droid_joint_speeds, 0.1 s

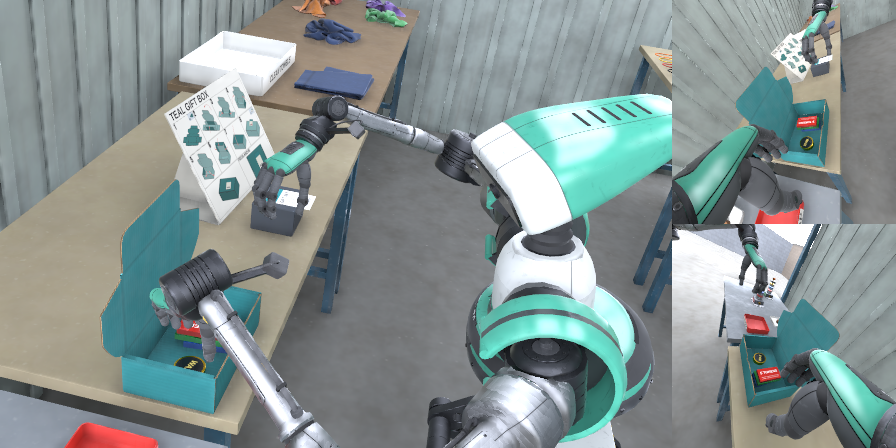R joints 89 67 -62 101 115 -68 -18, 514 -201 1040, -7 26 -96, 61 78 16, 55, tips 15 12 125, 21 82 126, 4 82 126, -12 82 121, -27 83 109. L joints 85 62 -52 97 106 -78 -15, 522 214 1052, -7 -15 -99, -61 79 -8, 55, tips 15 -11 125, 21 -82 126, 4 -82 125, -12 -84 122, -27 -83 109. Torso joints 204. Base. Camera 257 920 1683, 12 -86 -50, -97 -20 12

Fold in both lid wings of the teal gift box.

[0.35, -0.47, -0.02, -0.57, -0.32, -0.12, 0.76, 0.45, 0.000, 0.000, 0.000, 0.000, -0.012, 0.000, 0.000, 0.000, 0.000, 0.000, 0.000, 0.000, 0.000, 0.000, 0.000, 0.56, -0.62, -0.16, -0.86, -0.39, -0.38, 0.52, 0.43, 0.000, 0.000, 0.000, 0.000, 0.000, 0.000, 0.000, 0.000, 0.000, 0.000, 0.000, 0.000, 0.000, 0.000, 0.000, 0.000, 0.000, 0.000, 0.00]
